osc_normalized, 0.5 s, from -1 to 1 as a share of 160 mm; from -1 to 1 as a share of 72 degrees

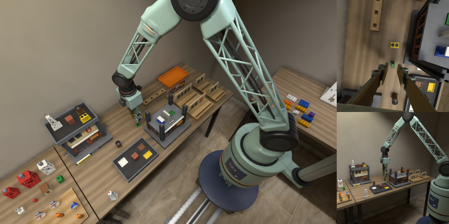R 478 -568 72, -1 1 -100, -20 98 1, 36. Base. Camera 640 36 930, -33 -49 -80, -83 55 1

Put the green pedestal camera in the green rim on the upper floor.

[0.000, 0.000, -0.059, 0.000, 0.000, 0.007, 0.59, 0.000, 0.000, 0.000]
